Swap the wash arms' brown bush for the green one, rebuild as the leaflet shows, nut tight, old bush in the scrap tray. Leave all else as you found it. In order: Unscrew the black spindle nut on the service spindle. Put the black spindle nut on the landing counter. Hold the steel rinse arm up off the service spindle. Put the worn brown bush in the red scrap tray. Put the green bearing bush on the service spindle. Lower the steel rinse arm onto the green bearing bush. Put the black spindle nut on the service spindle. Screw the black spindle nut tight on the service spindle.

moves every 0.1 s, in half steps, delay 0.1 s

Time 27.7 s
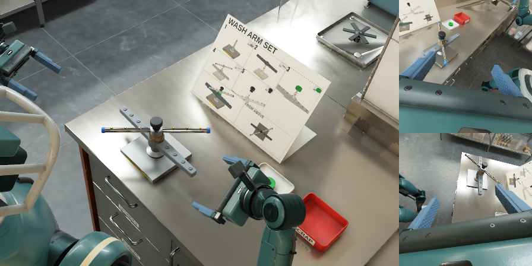C548 R523714405445554564552462576110e539743325 L417725484586540469469493405110e328741452

hold
B502502495
B507508484
B513516469
B519523455
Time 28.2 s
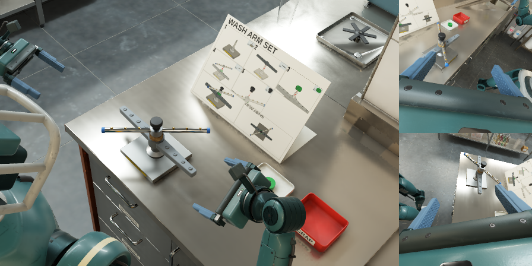C548 R523714404447553566554462575110e538743324 L421724486585541467466493406110e329741456

B524527445
B526529441
B526529442
B523526448
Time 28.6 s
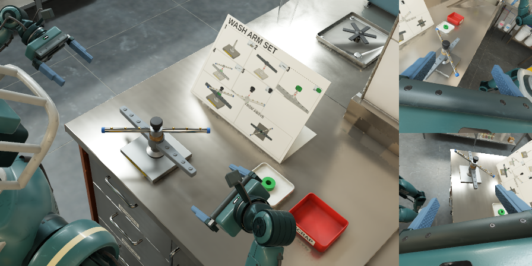C548 R524714400461554575567462563110e523743318 L439725500577540451449493414110e345741489

B518521458
B512514471
B506506486
hold
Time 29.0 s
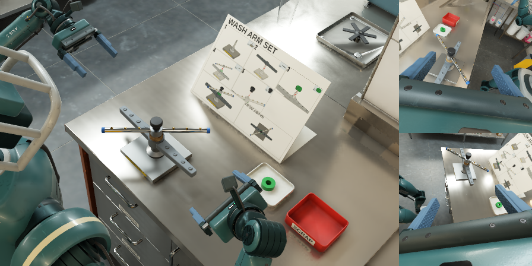C548 R525714398468554578573462556110e516743316 L449725506572540444441493419110e354741503

hold
hold
hold
hold
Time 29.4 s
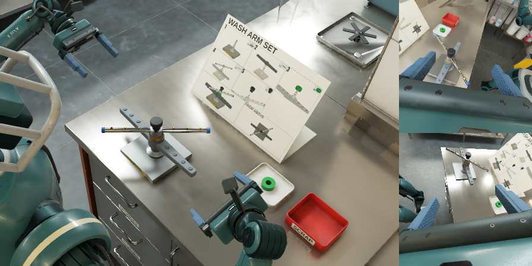C548 R525714398468554578573462557110e516743316 L449725505572540444442493419110e354741503

hold
R493508517497496495460
R483518538494490491460
R473528558488486488462e525474521
R469534572485482483500e535474543
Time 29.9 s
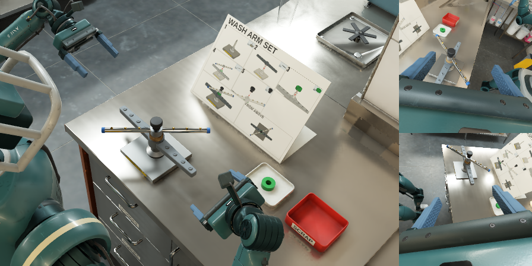C548 R522717404466558574568461562090e519739318 L449725505572540444442493419110e354741503

R466536579483480481500e540482570
R465538583483478481500
R465538583483478479500
R465536583483478479500
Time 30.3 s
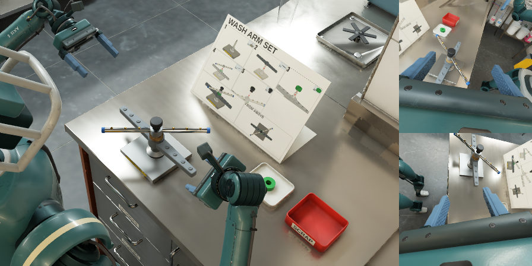C548 R515724422465572560551461577066e527737337 L449725505572540444442493419110e354741503

R465536583483478479500
R465536583481476478500e512480606
R467536582481478480500e507470599
R467534582483478481500e499470597
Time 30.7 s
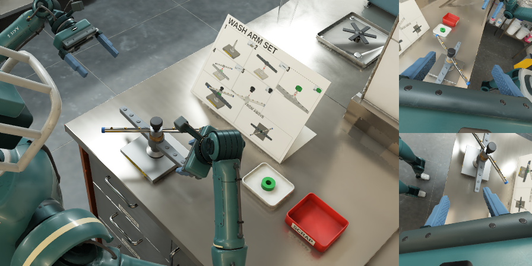C548 R507732440469585542530467589066e530733360 L449725505572540444442493419110e354741503

R467534582483478479500e493462594
R467534582483478479500e485460597
R469534584483478479500e474466601
R469534586483476479500e468456600
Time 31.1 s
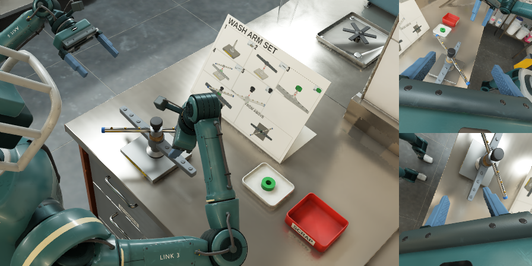C548 R500740458478594525510476597066e527725382 L449725505572540444442493419110e354741503

R469534586483476479500e458454598
R469532586483478479500e444462600
R469532586485478481500
R469530582485480481500
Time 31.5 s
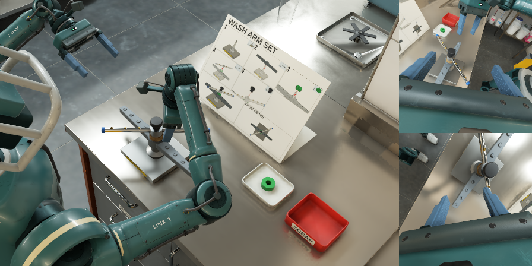C548 R494746474489599511492488599066e519718398 L449725505572540444442493419110e354741503

R474524565489484484500
R482516546494490489500
R492508523497494495500
hold
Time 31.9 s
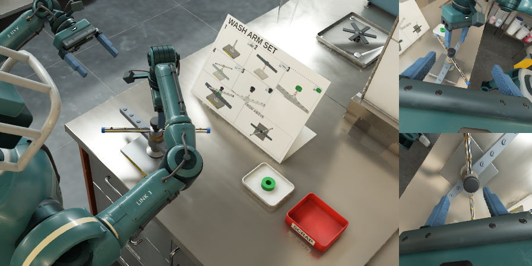C548 R488752488500600500479500598066e503713415 L449725505572540444442493419110e354741503

hold
hold
R495514505
R492528511502500500486
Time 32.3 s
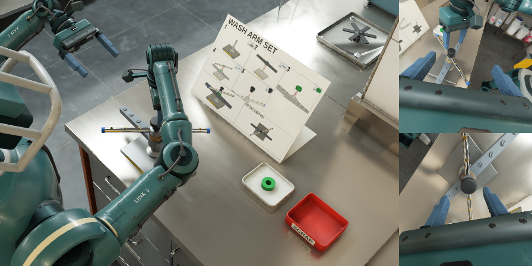C548 R488752488500600500478500598066e503713415 L449725505572540444442493419110e354741503

R492540509
R495544505
R498540502
R500532500
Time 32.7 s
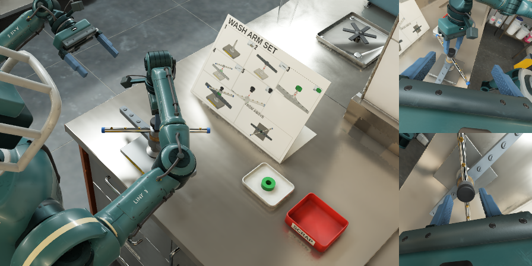C548 R487761490500600500478500598052e501718416 L449725505572540444442493419110e354741503

R500518498
hold
hold
R500500502500500500470
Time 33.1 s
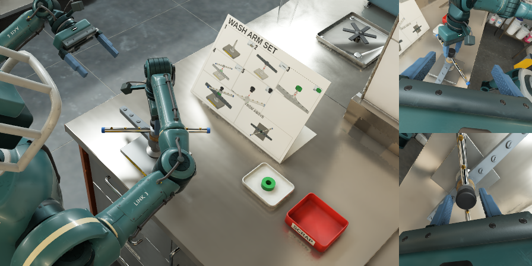C548 R487764490500600500478500598052e502719416 L449725505572540444442493419110e354741503

hold
hold
hold
hold
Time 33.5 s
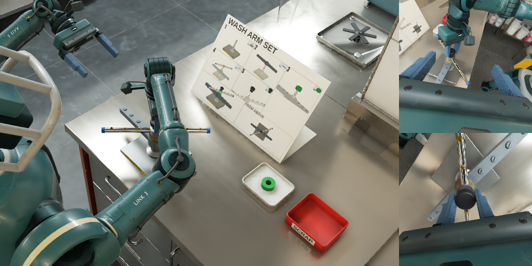C548 R487764490500600500478500598035e501719416 L449725505572540444442493419110e354741503

hold
R500498500500498500500
R500498500500478500500
R500498500500454500500
R500498498500426500500e502488500
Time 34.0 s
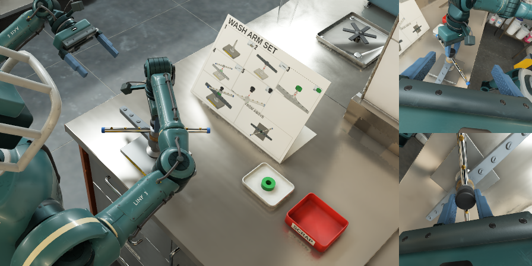C548 R487764490500600500468500595034e501719416 L449725505572540444442493419110e354741503

R500498498502404498500
R500498498502396498500
R500498500502396500500
R500498500502396500500
